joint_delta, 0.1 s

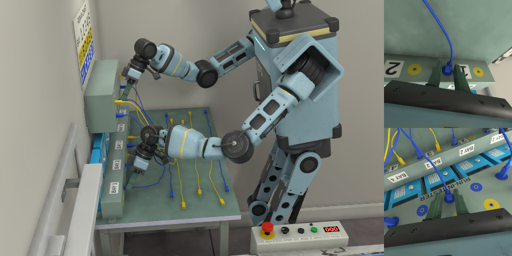R joints 66 -10 -20 70 14 -95 30, 633 -22 279, 46 23 -86, -2 97 25, 26. L joints 52 20 -44 69 19 -74 30, 619 248 50, 46 16 -87, -1 98 18, 26. Torso joints 512. Base. Camera 489 1644 982, -6 -89 -46, -100 8 -2

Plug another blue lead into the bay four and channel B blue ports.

R483502496555490465520500 L485513506548491478525500 B500500500
